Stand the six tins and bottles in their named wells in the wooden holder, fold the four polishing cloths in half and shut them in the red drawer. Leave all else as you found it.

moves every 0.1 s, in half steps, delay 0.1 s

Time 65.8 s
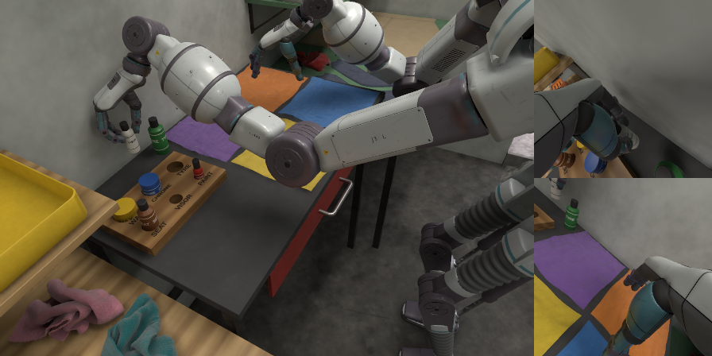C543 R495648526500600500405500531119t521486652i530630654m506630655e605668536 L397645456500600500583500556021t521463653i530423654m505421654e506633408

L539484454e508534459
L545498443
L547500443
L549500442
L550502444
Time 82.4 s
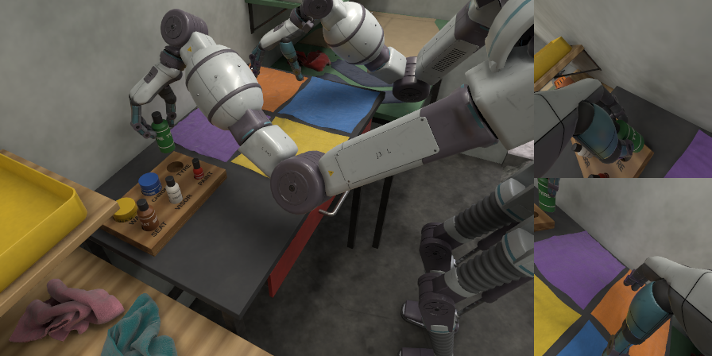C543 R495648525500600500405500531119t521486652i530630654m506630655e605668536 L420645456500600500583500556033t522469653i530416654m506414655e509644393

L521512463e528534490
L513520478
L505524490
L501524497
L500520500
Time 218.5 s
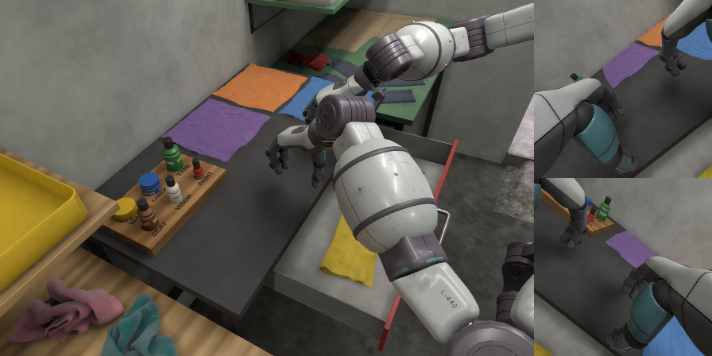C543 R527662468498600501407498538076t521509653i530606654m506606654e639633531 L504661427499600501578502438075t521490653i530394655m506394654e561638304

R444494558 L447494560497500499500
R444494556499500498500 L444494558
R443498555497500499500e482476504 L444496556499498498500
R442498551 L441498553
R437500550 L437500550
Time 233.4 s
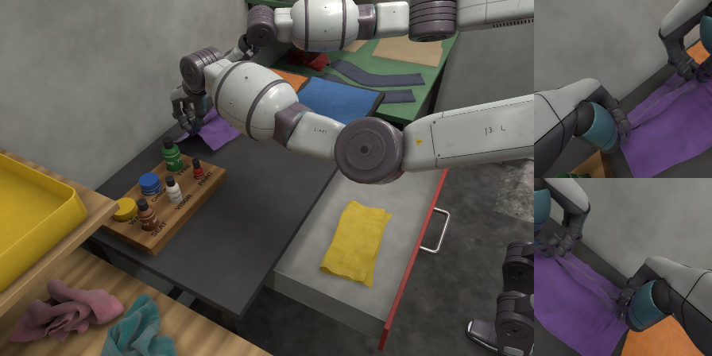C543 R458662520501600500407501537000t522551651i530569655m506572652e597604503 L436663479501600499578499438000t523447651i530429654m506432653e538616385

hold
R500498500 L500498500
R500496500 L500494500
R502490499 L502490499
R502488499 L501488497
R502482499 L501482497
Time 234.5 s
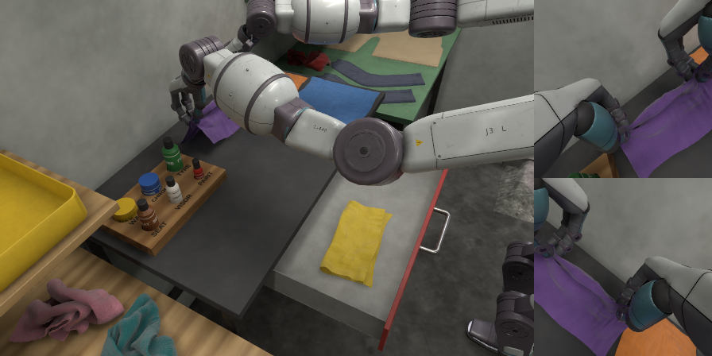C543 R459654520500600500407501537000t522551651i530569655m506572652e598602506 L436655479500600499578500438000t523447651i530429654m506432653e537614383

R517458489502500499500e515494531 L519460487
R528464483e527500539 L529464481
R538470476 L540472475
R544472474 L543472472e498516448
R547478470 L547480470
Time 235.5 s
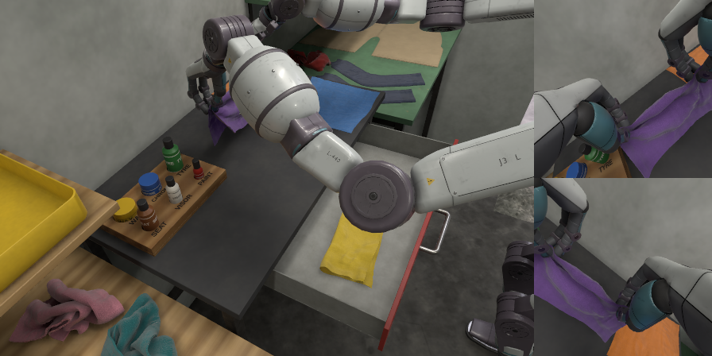C543 R476639508500600501407500538000t522551651i530569655m506572652e611607522 L454640468499600501579501439000t523447651i530429654m506432653e537622362

R547502464e529516521 L549500465
R549500465e527514522 L548500463
R549500465e526514518 L547500466
R549500465e524516515 L548502463
R547498464e522514513 L547498464
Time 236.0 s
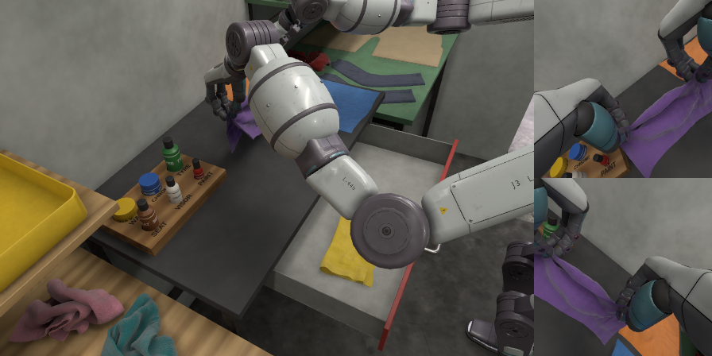C543 R490639498500600501407500538000t522551651i530569655m506572652e620612528 L468640458500600501579501439000t523447651i530429654m506432653e541629347

R546500462e521514512 L546502462
R543502461e517514507 L544502463
R540500458e514512503 L541500460
R538502457e509512501 L539502454
R535502455e506512500 L536502453
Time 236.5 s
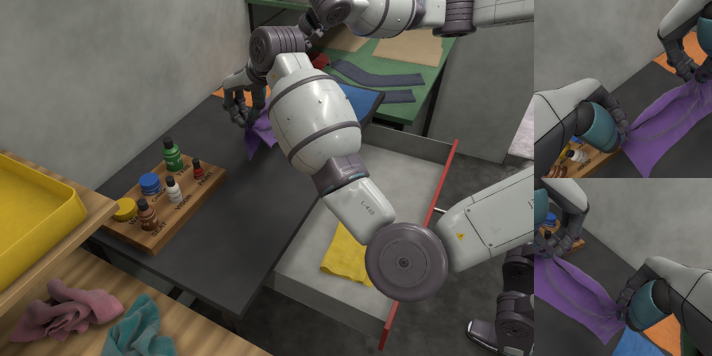C543 R501638488500600501407500538000t522551651i530569655m506572652e624616530 L480640448500600501579501439000t523447651i530429654m506432653e545632335

R533500456e504510499 L533502456
R531498457e503508497 L530500459
R527500463e501508496 L527500463
R525500468e501508496 L525500468
R520502474e501508497 L520502472
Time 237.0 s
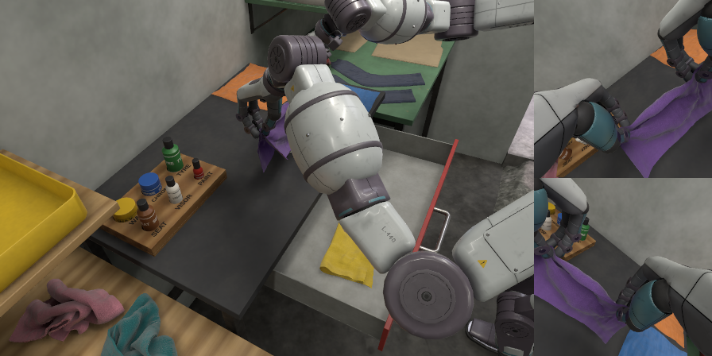C543 R509638478500600501407500538000t522551651i530569655m506572652e625619530 L488640437500600501579501439000t523447651i530429654m506432653e549633323

R516500479e499504498 L515500477
R513500483 L513500483
R510502488 L510500488
R505498492 L507500491
R504500492 L504502494
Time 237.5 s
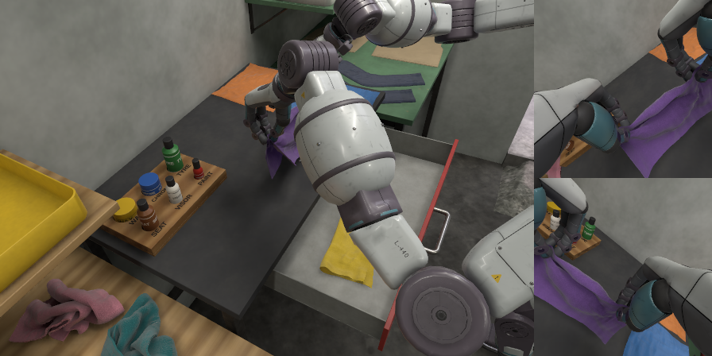C543 R513639473500600501407500538000t522551651i530569655m506572652e625620529 L491640432500600501579500439000t523447651i530429654m506432653e550633318

hold
hold
L500500500
hold
hold
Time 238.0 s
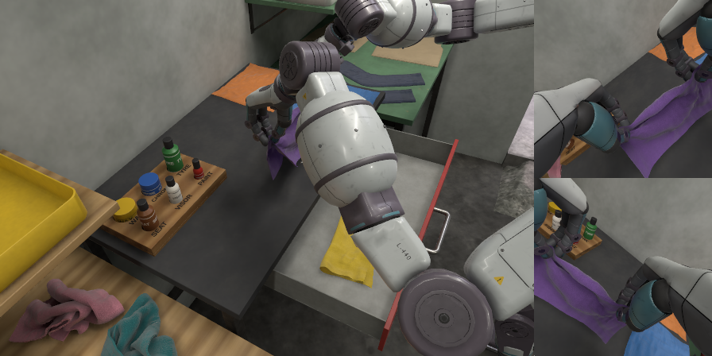C543 R513639472501600501407500538000t522551651i530569655m506572652e625620529 L492640431500600501579500439000t523447651i530429654m506432653e550633318

hold
hold
hold
hold
hold
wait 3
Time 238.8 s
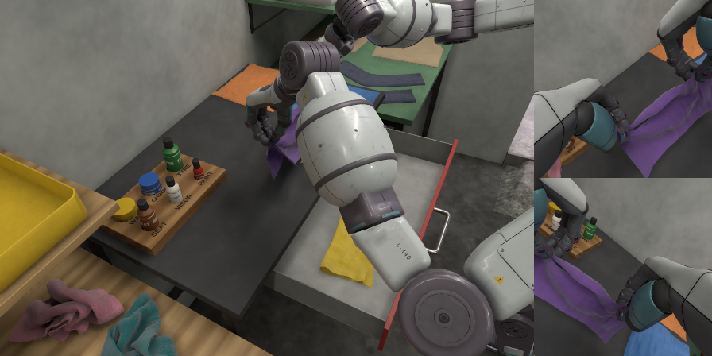C543 R513639472501600501407500538000t522551651i530569655m506572652e625620529 L492640431500600501579500439000t523447651i530429654m506432653e550633318

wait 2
R503500497 L503500497
R504500494 L504500494
R507500491 L507500491
R510498488 L510498488
R514498484 L513498483498502501500
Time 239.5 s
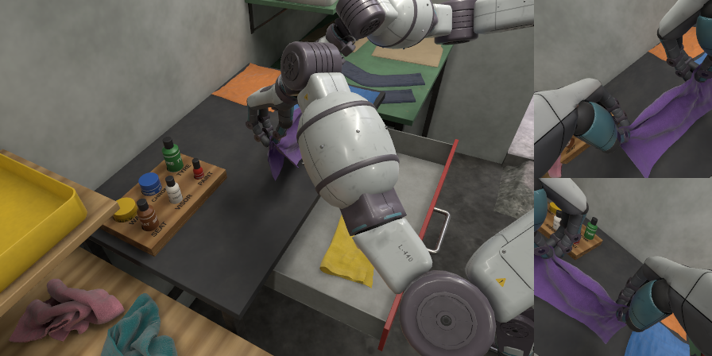C543 R514639471500600500407500538000t522551651i530569655m506572652e625620529 L493640430500600501579500439000t523447651i530429654m506432653e551633316

R518498479 L515498477
R522500473 L522500473e511490464
R526500467 L526500467
R531498461 L531498461
R534498458498500501500 L533498456
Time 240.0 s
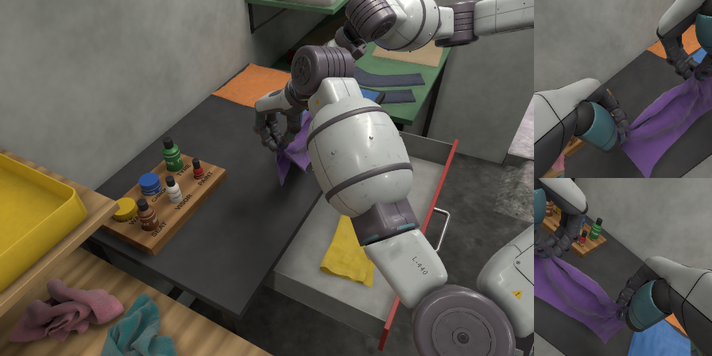C543 R519638465500600500407500538000t522551651i530569655m506572652e625622528 L498639424500600500578500438000t523447651i530429654m506432653e553632309

R537498455e497508492 L536498453
R539500454e495506491 L536500453
R541502453e493508488 L539502454
R541506453e495514487 L541506455
R541508455e497514486 L541508455
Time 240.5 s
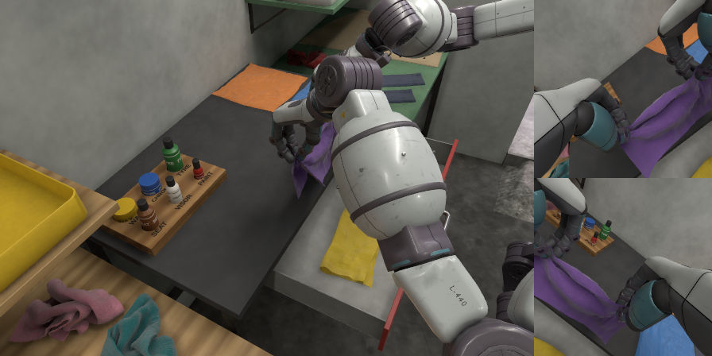C543 R530638452500600500407500538000t522551651i530569655m506572652e625625525 L508639412500600500579500438000t523447651i530429654m506432653e562628292

R542510457 L541512455
R543512459 L542514457
R543518459 L543518459
R540524462 L540524464
R539532467 L537532467
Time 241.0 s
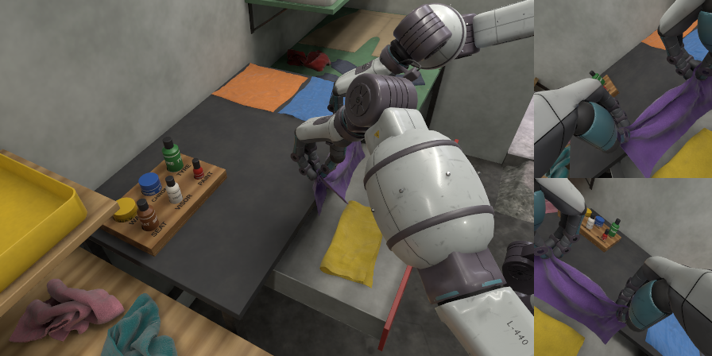C543 R541642442499600499407500538000t522551651i530569655m506572652e625631521 L519643401500600500579500438000t523447651i530429654m506432653e571621277

R538538469e510522492 L536536470
R537538472 L538538469
R539538471 L538540469
R539540471 L538540469
R538538469 L536540470
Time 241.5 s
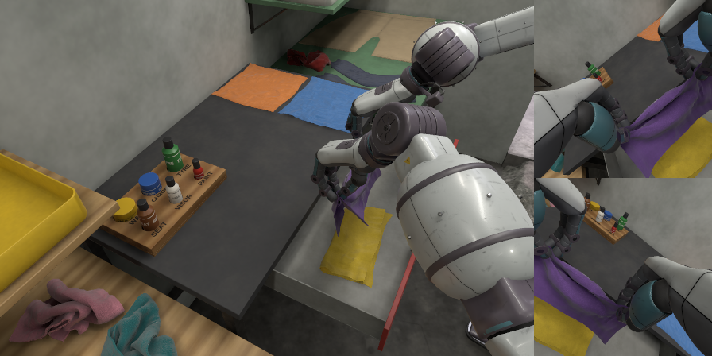C543 R550650435500600500407500538000t522551651i530569655m506572652e628636519 L528651393500600500579500438000t523447651i530429654m506432653e579616267

R536540470 L536540470
R536540470e510522488 L537540472
R539538471e511520490 L539538471498500501500
R537536474e513522489 L537538474e535478473
R536534476e515524488 L535536474e535486474
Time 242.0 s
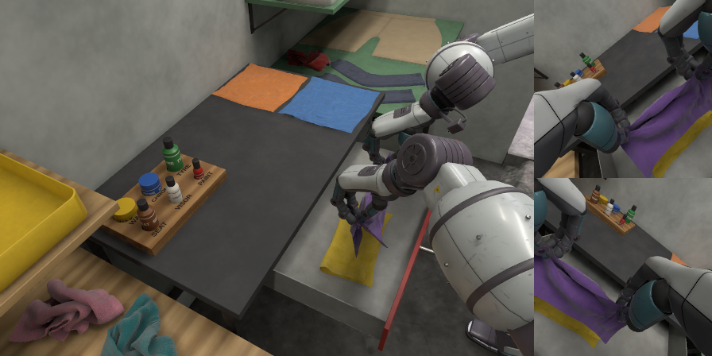C543 R560661426500600500407500538000t522551651i530569655m506572652e632644515 L538662385500600500579500438000t523447651i530429654m506432653e590608256

R532532478e515522488 L532532478
R529528481e514518491 L529530481
R526524484e510514492 L524524485
R521520488 L521520486
R516514492 L517514489
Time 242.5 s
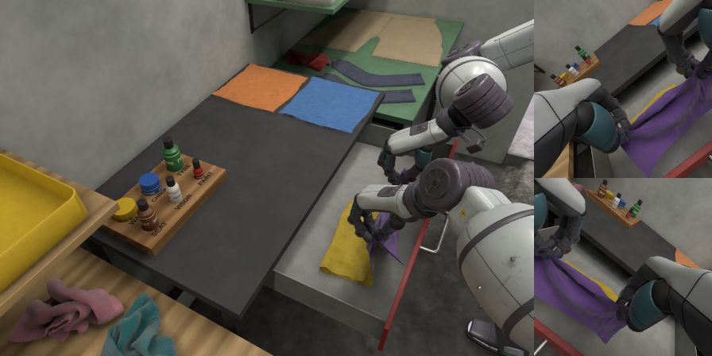C543 R567668421500600500407500537000t522551651i530569655m506572652e635648513 L545669380499600499579500438000t523447651i530429654m506432653e598609253

R512510493 L512510493
R509508495 L509508495
R505506496 L505506496
L502504499
hold
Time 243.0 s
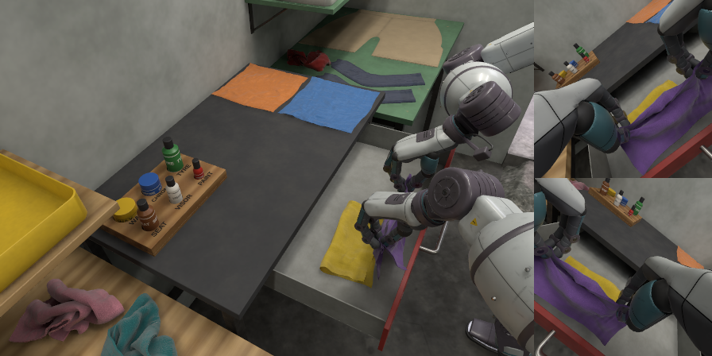C543 R571671420500600500407500538000t522551651i530569655m506572652e636650512 L549672378500600499579500438000t523447651i530429654m506432653e602610252

hold
hold
hold
hold
hold
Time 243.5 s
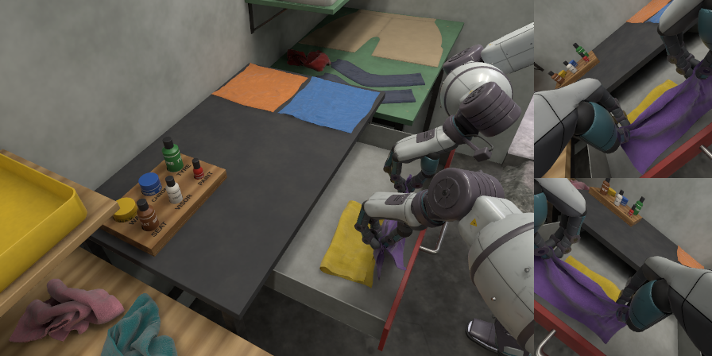C543 R571671420500600500407500538000t522551651i530569655m506572652e636650512 L549672379500600499579500438000t523447651i530429654m506432653e602610252

hold
hold
R501502502 L499500503502500499500
R499504504 L498502505
R494506506 L496504506
R489504506500502500500 L491504505
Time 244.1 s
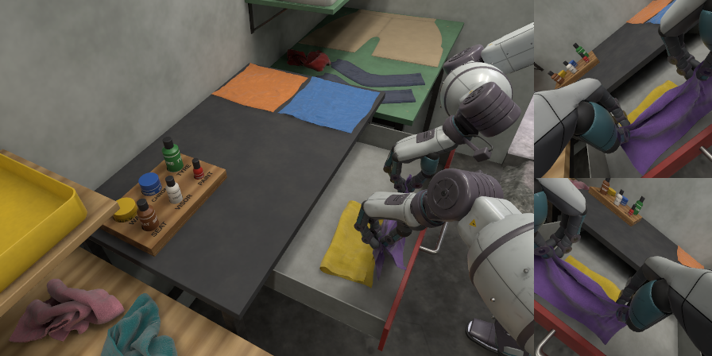C543 R570672420500600500407500537000t522551651i530569655m506572652e637650513 L548673379500600500579500438000t523447651i530429654m506432653e601611252

R484506508 L484504508
R483506511 L481506511
R479510514 L478508514
R476512515e500490511 L478510514
R476514515 L478514514
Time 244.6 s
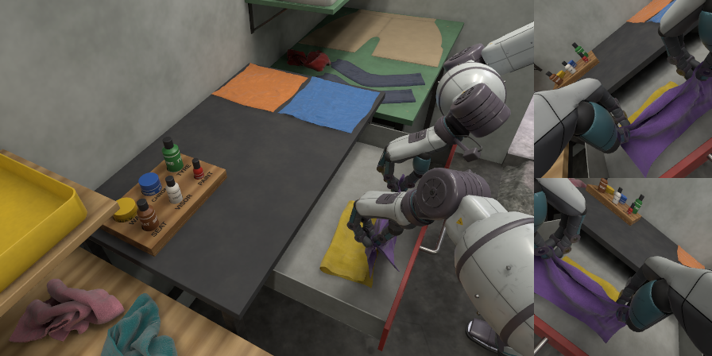C543 R566674423500600500408500538000t522551651i530569655m506572652e637649514 L544674382500600500579500438000t523447651i530429654m506432653e597613255

R476514515 L475516513
R477518513 L475518513
R477518513 L475518513
R477522513 L478520514
R479522512 L479520514
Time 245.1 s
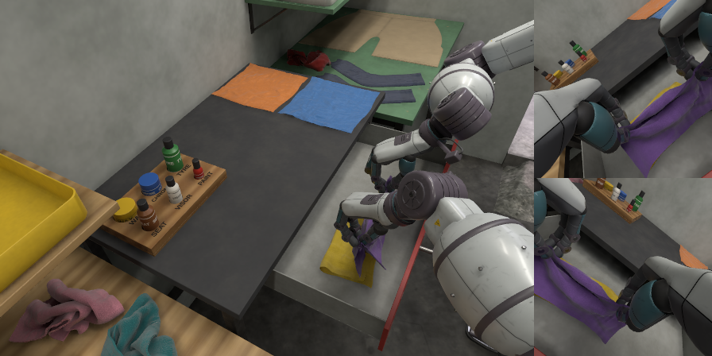C543 R560678426500600500408500538000t522551651i530569655m506572652e638648515 L538679385500600500579500438000t523447651i530429654m506432653e594620260

R481524511 L481522511
R481524511e503496508 L481524511
R481526513 L481526511
R483526511 L483528511
R484528510 L484530510
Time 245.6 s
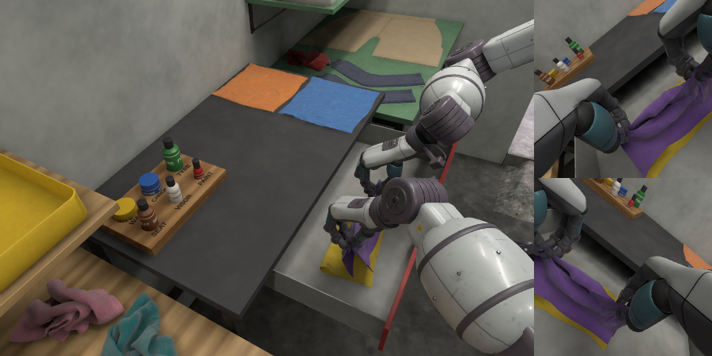C543 R555684429500600500408500538000t522551651i530569655m506572652e639648516 L533684388500600500579500438000t523447651i530429654m506432653e594626264

R484530510 L484528508
R486530509 L486530507
R488532507 L488530507
R489532506e504502501 L489532506
R491532505 L489530506
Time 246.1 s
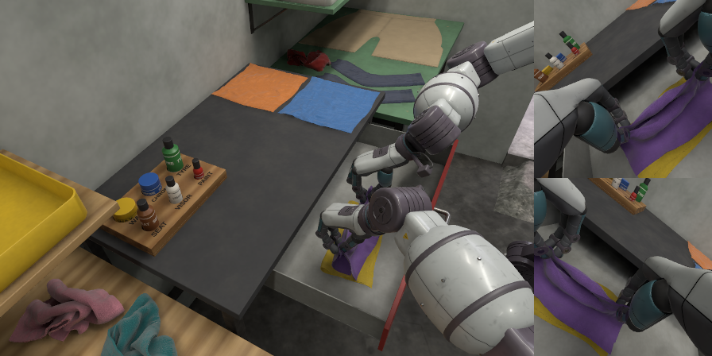C543 R551691431500600500408500538000t522551651i530569655m506572652e641650516 L529692390500600500579500438000t523447651i530429654m506432653e594633268

R491528505 L491528505
R495526504 L495526504
R495520504 L496522501
R498514501 L498516501
R498510501 L498510501
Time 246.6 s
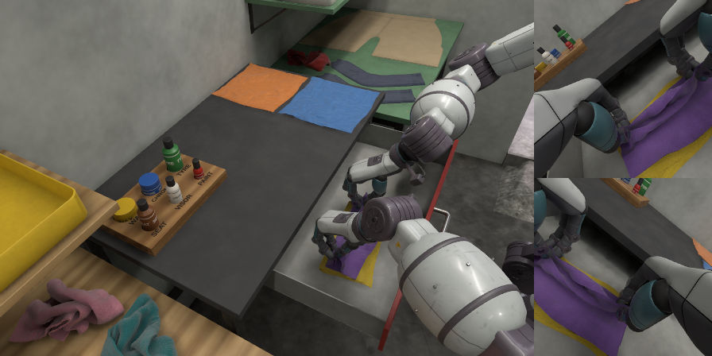C543 R549698433500600500408500538000t522551651i530569655m506572652e642651516 L528699392500600500578500438000t523447651i530429654m506432653e595637270

R500508500 L498506501
L498504501
hold
hold
hold
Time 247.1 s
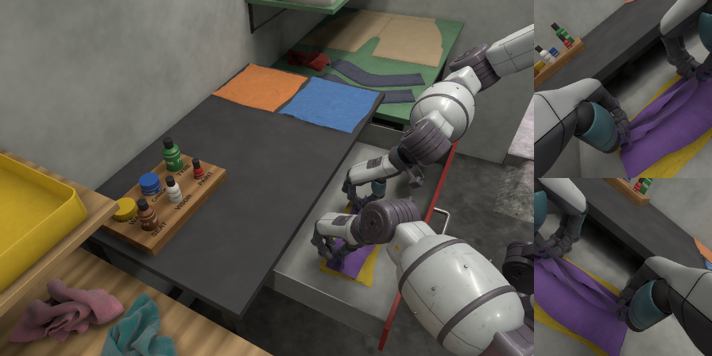C543 R549700433500600500408500538000t522551651i530569655m506572652e643651516 L527701392500600500578500438000t523447651i530429654m506432653e595638271

R502496499 L502496499
R502492499 L503490497
R505484496 L507482495
R509476495e493490505 L509476495
R512464491 L512466493
R514456491500498500500 L516458490
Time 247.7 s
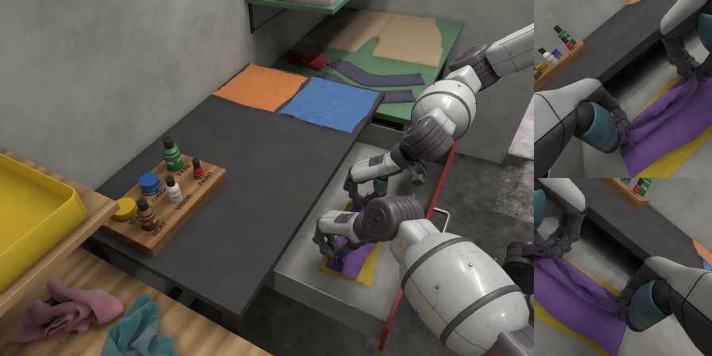C543 R550696432500600500408500538000t522551651i530569655m506572652e642650516 L529697391500600500578500438000t523447651i530429654m506432653e595635268

R517456489 L519454489
R521454488 L521454486
R526456484502500499500e487492498 L525458487
R528458483e487492498 L528460483e496452472
R530462483e488496496 L530462483
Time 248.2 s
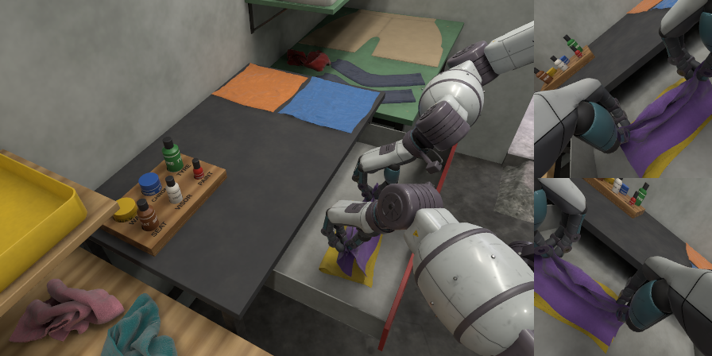C543 R556684428499600500407499537000t522551651i530569655m506572652e639648516 L534685388500600500579500438000t523447651i530429654m506432653e595625262

R530462483e490500495 L532460482
R532462482e489500493 L532462482
R531462480e488498491 L531464480
R533470480 L533472480
R535480479 L535482479
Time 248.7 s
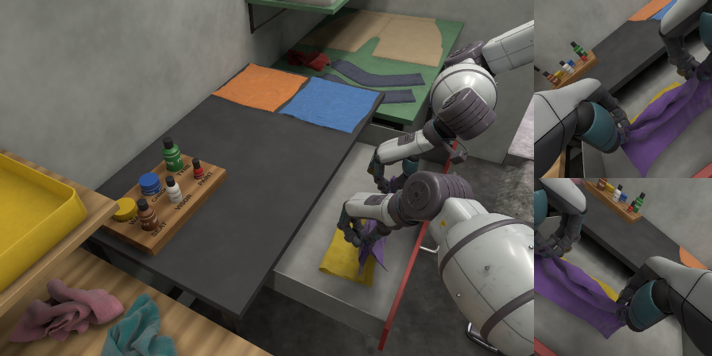C543 R564675424499600500407499538000t522551651i530569655m506572652e637648515 L542676383500600500579501438000t523447651i530429654m506432653e596612255

R532492482 L534492481
R526496484 L528494483
R517500489 L517498489
R512500493 L511500494
hold
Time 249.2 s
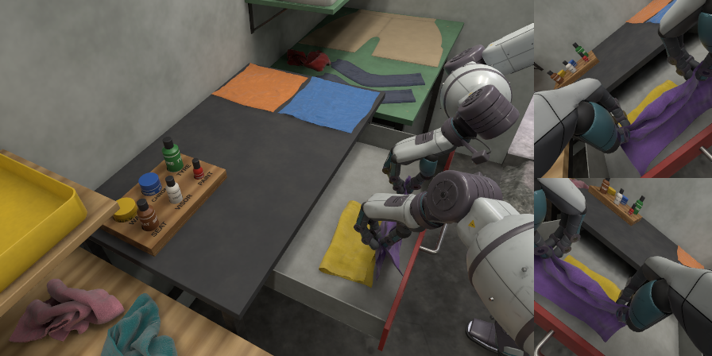C543 R571673420500600500407500538000t522551651i530569655m506572652e638650512 L549674379500600500579500438000t523447651i530429654m506432653e601609251

hold
hold
R500502500 L499502498
R498504501 L500504500
R498508501 L498508501
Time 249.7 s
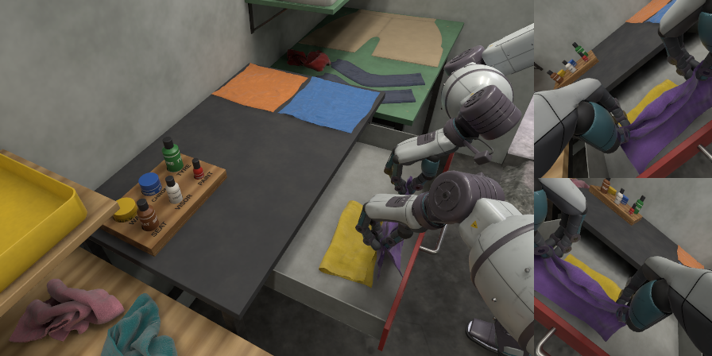C543 R571673420500600500407500538000t522551651i530569655m506572652e638651512 L549674379500600500579500438000t523447651i530429654m506432653e602609251

R496512501e501498504 L496510501
R494516502e502498506 L494516502
R492518503 L493520505
R491524505 L489524506499500498500
R488526507 L486524507
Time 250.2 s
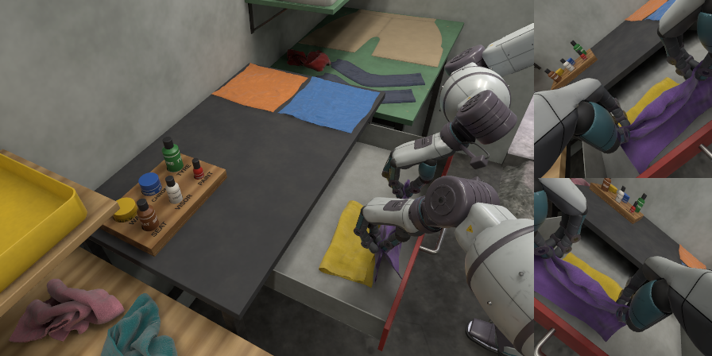C543 R570676420500600500407500537000t522551651i530569655m506572652e638651513 L548677379500600500579500438000t523447651i530429654m506432653e601611252

R483526511498500501500 L484526510
R481526511 L483526511
R481528511 L481526511
R481526511e505498507 L479526512
R481528511e503496508 L479528512
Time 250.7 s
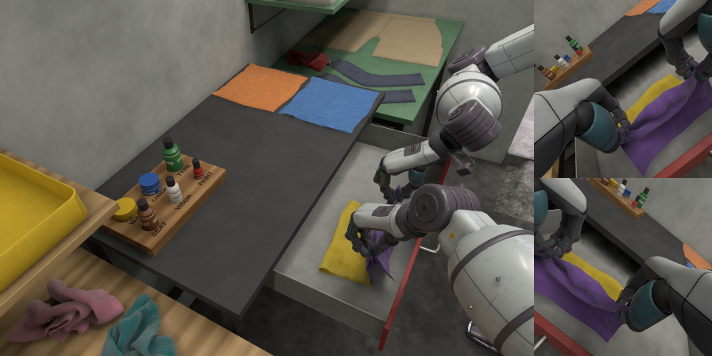C543 R565684423500600500407500537000t522551651i530569655m506572652e641651514 L544684382501600500579499438000t523447651i530429654m506432653e599619257

R481526511 L479528512
R481528511 L481528511
R481526511 L481526511
R479526514 L481526511
R479526512 L479526512
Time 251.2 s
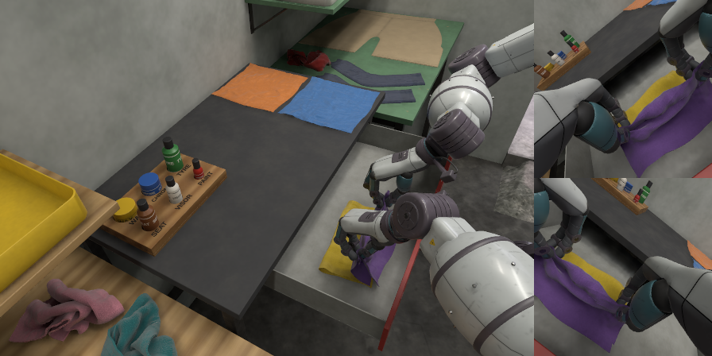C543 R560691426500600500407500537000t522551651i530569655m506572652e642652515 L539691385501600500579499438000t523447651i530429654m506432653e598627261

R479526512 L479526514
R479524512500500500500 L478522514
R476520515e498494505 L478520514
R476518515e496492506 L473518514
R474514516e496492506 L474514516
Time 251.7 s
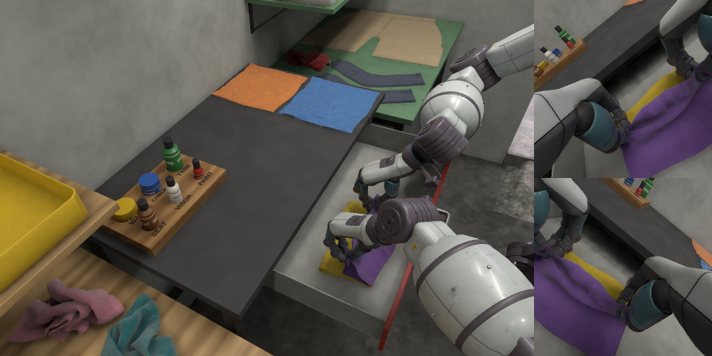C543 R554697429500600500407500538000t522551651i530569655m506572652e642651516 L533698388501600500578499438000t523447651i530429654m506432653e597633267

R475514513 L475514513
R477510513 L477510513
R483508511 L483510511
R486506509 L486504509
R488504509 L489504506501500502500
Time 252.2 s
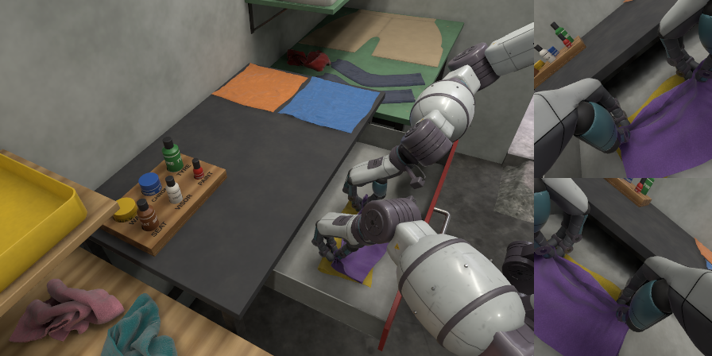C543 R549700432500600500407500538000t522551651i530569655m506572652e642650516 L527701392501600500578499438000t523447651i530429654m506433653e595638271

R493504505 L493504505
R494502502 L494502502
hold
hold
hold
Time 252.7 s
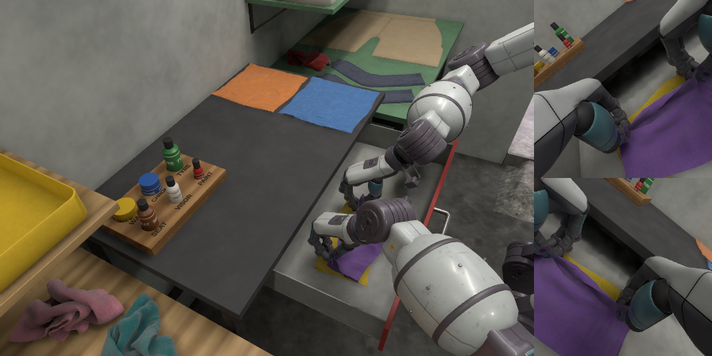C543 R547701433500600500407500538000t522551651i530569655m506572652e641650516 L525701393500600500578500438000t523447651i530429654m506433653e594638272

Rt502513495i500486495m500499500 Lt500489495i499513495m500502498
Rt501498499i500499498m500507501 Lt499503500i499501499m500492501
Rt500482502i500515500m500514502 Lt498520502i499487500m499482501
Rt500476502m500516502 Lt498526503i500482501m500481502
Rt500479502i500518500 Lt499522502i500483501m500486501
Ri500509500 Lt500511501i500493500
Rt500497500m500501500 Lt500503500m500498500
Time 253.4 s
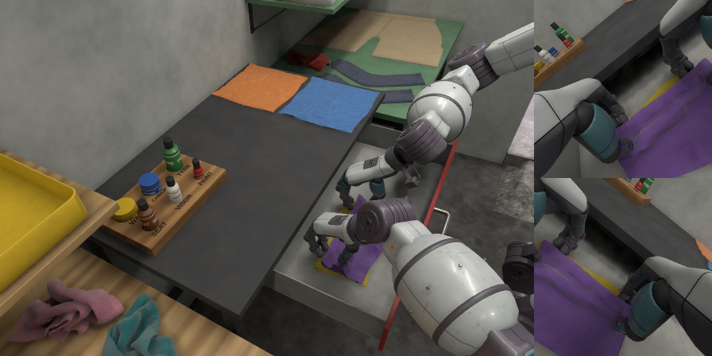C543 R547701433500600500407500538039t522528653i530586654m506589654e641650516 L525701393500600500578500438040t521472653i530411655m506412655e594638272

hold
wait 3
R499498503 L499498503
R497496503
L496498501
R498498501 L496498501
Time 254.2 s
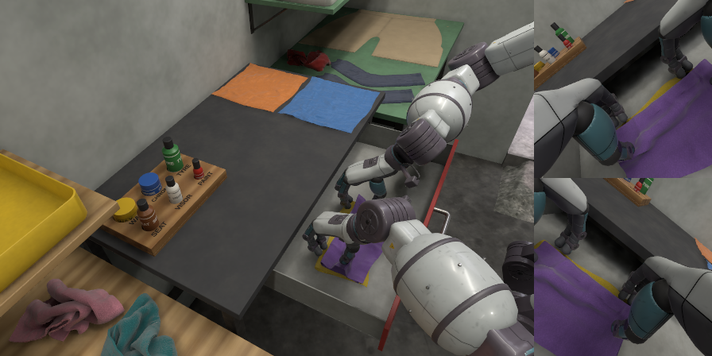C543 R547700434500600500407500538042t522527653i530589655m506589654e641650516 L525701393500600500578500438042t521473653i530411655m506411655e594639272

R498498501 L496496501
R497496503 L499496503500498500500
R499496503 L498496501
R499496503 L498496501
L498496501
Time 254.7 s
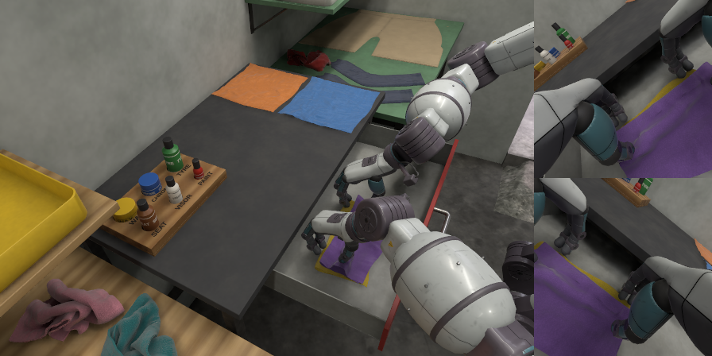C543 R546699434500600500407500538042t522527653i530589655m506589654e641650516 L524700393500600500579500439042t521473653i530411655m506411655e594639273

R498498501 L499498503
hold
L498500501
hold
R500500500
hold
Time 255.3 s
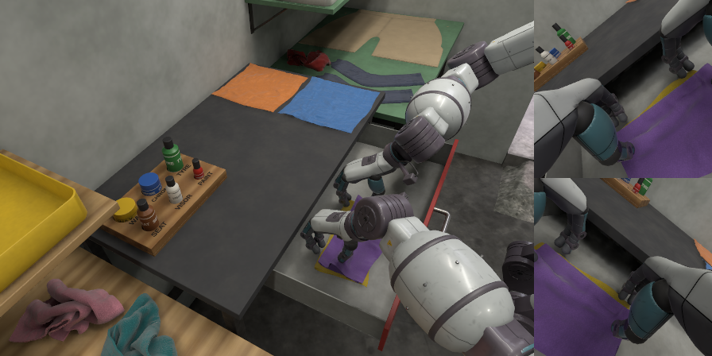C543 R546699434500600500407500538042t522527653i530589655m506589654e641650516 L524700393500600500579500439042t521473653i530411655m506411655e593639273

hold
R502496499 L502496499
R504490499 L504488499
R508478497e494492506 L507478495
R509470497e494488506 L511470494
R514464497e494490506 L512464493500502500500
R516462496e498492505 L516462496
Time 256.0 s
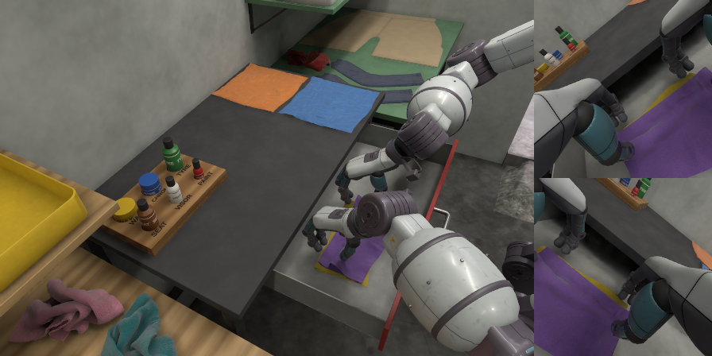C543 R548694434500600500407500538042t522527653i530589655m506589654e640648518 L526695393500600500579500439042t521473653i530411655m506411655e593635270

R518464498e498492507 L518464498
R517462500e496490508 L516462498
R517464500e496492508 L516464496
R515466499e496492506 L516468496
R511476500 L510474498
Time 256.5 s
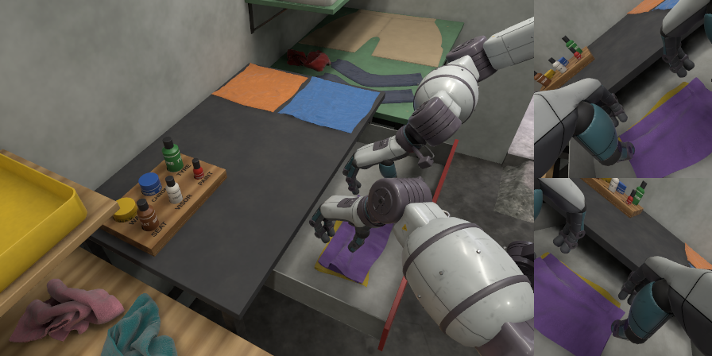C543 R552685433500600500407500538042t522527653i530589655m506589654e640646520 L530685392500600500579500438042t521473653i530411655m506411655e592630267

R506486500 L506484500
hold
R500498500 L500498500
hold
hold
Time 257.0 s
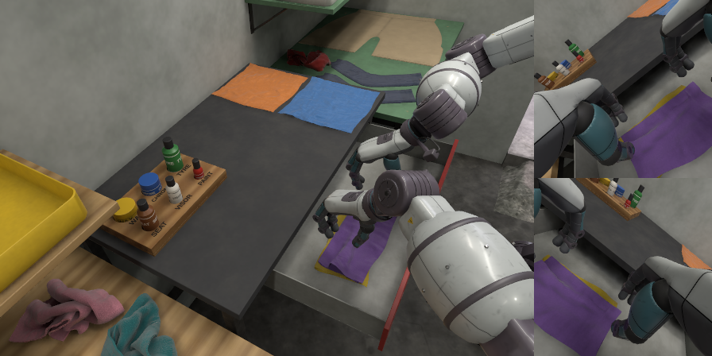C543 R553682433500600500407500538042t522527653i530589655m506589654e640645520 L531682392500600500579500438042t521473653i530411655m506411655e591629267

R503496501t500496500i500504500m500503500 L503496501t500503500i500497500m500497500
R504492505t500493500i500507500m500507500 L503494503t500507500i500493500m500493500
R503490508t500490500i500510500m500510500 L505490507t500510500i500490500m500490500
R503488509t500489500i500510500m500511500 L505486509t500511500i500489500m500490500
R507482512t500489500i500510500m500510500 L507480512t500511500i500490500m500490500
R510476516 L507476514i500493500
